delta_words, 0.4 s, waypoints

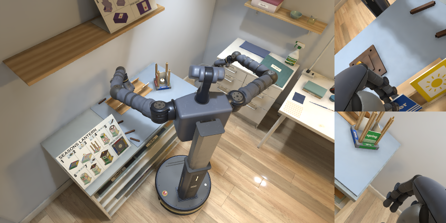R 455 1173 1317, 0 100 0, -84 1 54, 24, tips 15 27 125, 23 67 125, 6 66 125, -10 40 66, -22 39 60. L -272 1303 1151, -19 97 16, -74 -25 62, 0, tips 15 -42 124, 25 -53 125, 7 -53 126, -10 -41 58, -22 -41 52. Base. Camera 1415, 3 79 61, 100 -4 0

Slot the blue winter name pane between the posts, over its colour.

R up 1 tipaway 0t500500500i501501500m500500500r500500499l500500500 L right 19 up 73 away 9 ccw 8 tipright 1t506460476i494520490m497522486r500499498l500500500 B500500500
